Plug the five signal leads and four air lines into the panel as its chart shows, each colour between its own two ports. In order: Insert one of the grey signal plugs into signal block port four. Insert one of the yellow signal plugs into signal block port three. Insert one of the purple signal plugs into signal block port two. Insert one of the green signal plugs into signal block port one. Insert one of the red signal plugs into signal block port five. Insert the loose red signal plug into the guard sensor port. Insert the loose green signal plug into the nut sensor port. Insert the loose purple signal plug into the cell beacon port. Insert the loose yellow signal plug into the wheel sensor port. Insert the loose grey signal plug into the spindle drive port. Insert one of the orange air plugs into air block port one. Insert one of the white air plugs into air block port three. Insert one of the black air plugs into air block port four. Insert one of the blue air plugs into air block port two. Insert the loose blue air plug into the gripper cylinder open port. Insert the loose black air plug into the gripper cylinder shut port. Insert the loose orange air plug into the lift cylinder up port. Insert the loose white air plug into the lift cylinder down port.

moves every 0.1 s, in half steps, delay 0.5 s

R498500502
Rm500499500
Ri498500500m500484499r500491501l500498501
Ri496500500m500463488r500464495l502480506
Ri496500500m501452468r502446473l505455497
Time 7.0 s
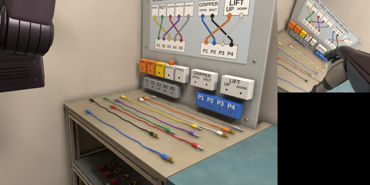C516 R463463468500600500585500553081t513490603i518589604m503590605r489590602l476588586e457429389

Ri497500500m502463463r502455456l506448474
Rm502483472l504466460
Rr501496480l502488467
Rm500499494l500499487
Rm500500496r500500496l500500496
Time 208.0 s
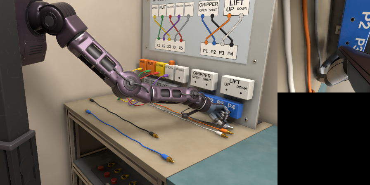C516 R591599477560564453561500579003t513527604i513548605m506537558r492534552l483533547e490552457

R438436470497490505500m500501498r500501498l500501498
R412430461493482507500
R395430458492478510500
R387436459492476512500
R386442463492474512500r500501499l500501500
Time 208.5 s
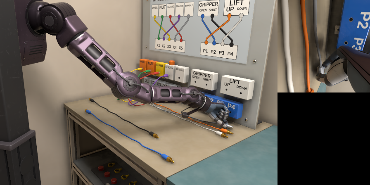C516 R590596476560564453561500579003t513527604i513548605m506537555r492534550l482533545e488555452

R385444470492472512500
R382444476492470510500
R379446485490466510500
R380448499490462510500
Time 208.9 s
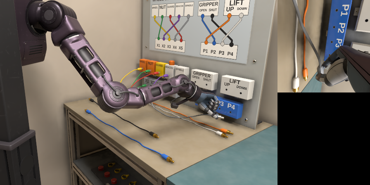C516 R572582468563566458551506586004t513527604i513548605m506538553r492535548l482534543e476557429

R382448519490456510500
R393452548489450508500e497460460
R409458573491448506500
R439470600492446503500
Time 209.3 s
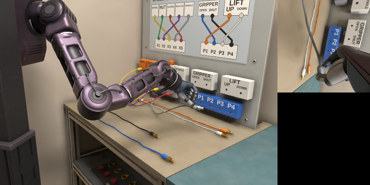C516 R549571463566568467532514594004t513527604i513548605m506538553r492536547l482535543e466551410

R468482619494448499500
R496492629495454497500
R515498629499458496500
R529502627501462496500
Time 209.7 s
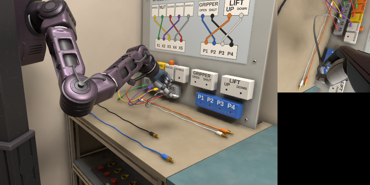C516 R527561468570569484501522598004t513527604i513548605m506538553r492536547l482535543e464543401

R539506625501466496500
R548510623503470495500
R556512622503472493500e573456589
R561514615503474493500e563452590
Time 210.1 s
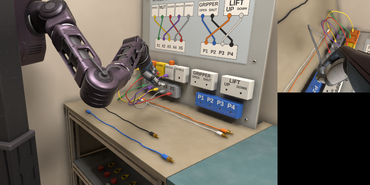C516 R522558492573568505469527591004t513527604i513548605m506538553r492536547l482535543e483539411

R564516608505476493500e551458593
R562516586505484495500e531482582
R552512562504492497500
R531506535
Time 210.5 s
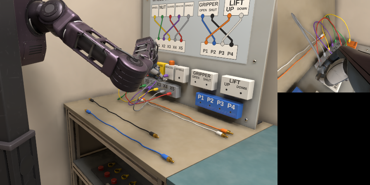C516 R530560517572566522450527582004t513527604i513548605m506538553r492536547l482535543e499531428

hold
hold
hold
R503498504502506498500
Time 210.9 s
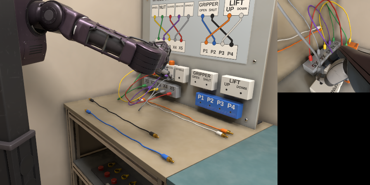C516 R542564537570563532440528575004t513527604i513548605m506538553r492536547l482535543e506527445

R508500509502512498500
R508500511502510498500
R506498509
R505498505
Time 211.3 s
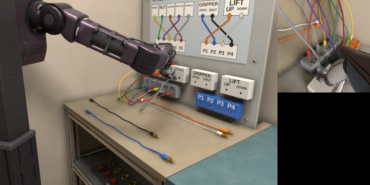C516 R545564540570563533440528575004t513527604i513548605m506538553r492536547l482535543e507527447

R505498503
R505498505t503518494r500501499
R505498505
R503498504
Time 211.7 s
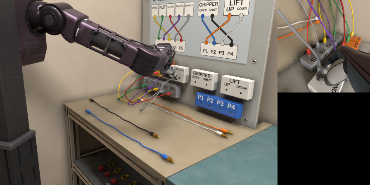C516 R547564541573562530444528578004t513527604i514548605m506538553r492536547l482535543e506529449

hold
hold
R505498503t502520492i503482492
R507498505t503528488i505474487
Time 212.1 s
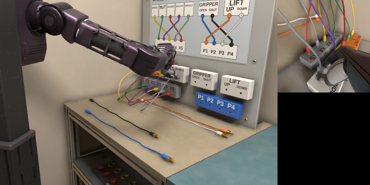C516 R548564542573562530444528578003t513527604i514548605m506538553r492536547l482535543e506530451

R509498505t504529487i505473486
R511500506i504473485
hold
hold
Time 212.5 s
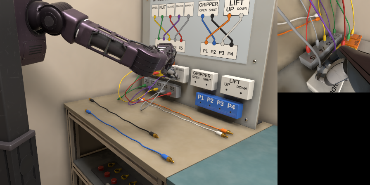C516 R548564542573562530444528578004t514527604i514548605m506538553r492536547l482535543e506530451

hold
hold
R511498504
R515498505t501528487i505472485
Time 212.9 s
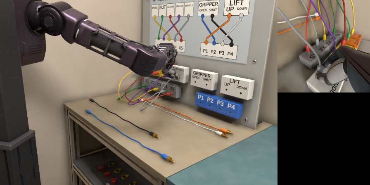C516 R549564543573562530444528578003t515528604i514549605m506538553r492536547l482535543e506530453

R518498507
R520498509
hold
hold
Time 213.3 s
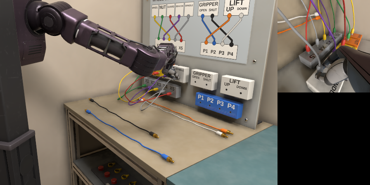C516 R549564543572562530444527578003t515528604i514549605m506538553r492536547l482535543e506530453

hold
R513498504
hold
R506498501
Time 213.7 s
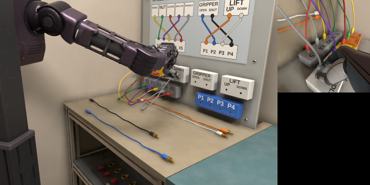C516 R550564544572562530444527578002t515528604i514549605m506538553r492536547l482535543e506530454

R500500500
R495500497
R491498495
R491498495
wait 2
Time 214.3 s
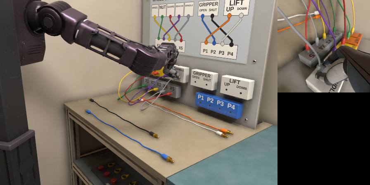C516 R550564544572562530444527578002t515528604i514549606m506538553r492536547l482535543e506530453

R496496499
hold
Rt505528487
hold
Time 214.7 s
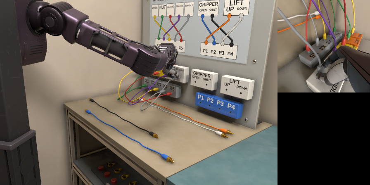C516 R550564543573562530444528578002t513528604i513549606m506538553r492536547l482535543e506530452

R496498499
hold
hold
hold
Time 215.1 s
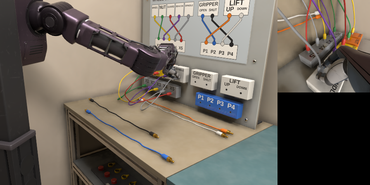C516 R550564543573562530444528578003t513528604i513549606m506538553r492536547l482535543e506530452

Rt504527488i505473486
Rt502514496i502486495
R493498497t500499500i500501500
Rt500498500i500502500
Rt500496500i500504500
Rt501491499i500510499m500500502r500499502l500499502
Rt500491499m500498504r500499503l501498503
Rt500495500i500506500m500499506r500498506l501498505
Rt499499500i499502500r500500504l500500503
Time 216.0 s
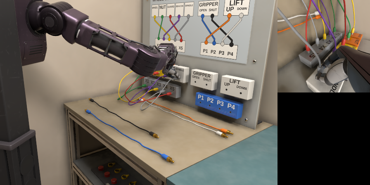C516 R549564543573562530444528578006t513526605i513551606m506538553r492536547l482535543e506530452

R498498498m500500505r500500503l500500503
Rr500500502
Rt500501500l501499502
Rr500500502l500500501
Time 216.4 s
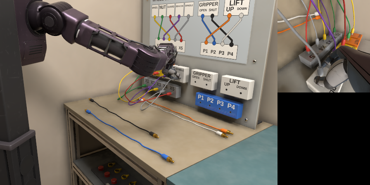C516 R549564543573562530444528578018t513518604i513560605m506536557r492535550l482533546e506530452

R487486498m499501501r500500501l500500501
R470466491
R474454468502512500500r500499501
R495452440504528499500e504470440
R526472418508544499500e491494439
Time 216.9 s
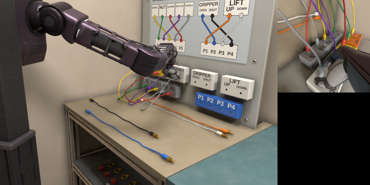C516 R549564543573562530444528578017t513519604i512560605m506536562r492535554l482533549e506530452

R551502412510554498500i500499500e477528449
R567528409512558498500e465554462
R573540406512560498500e461562472
R570546404510558498500e458564481
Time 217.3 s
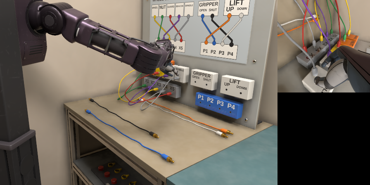C516 R546558539575561526449527582017t513519604i512560605m505537562r492534555l482533550e507525444

R566548403510558498500e459560489
R562552402510558498500
R559554400512558498500
R555556399512556498500
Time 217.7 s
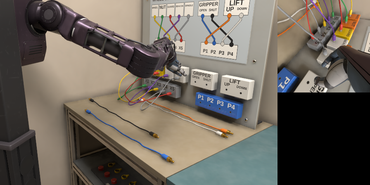C516 R557558520580560503481520596017t513519604i512560605m505537562r492534555l482533550e501532436

R551556398512556498500
R547558398512556498500
R543560399512556498500
R533560413508548499500
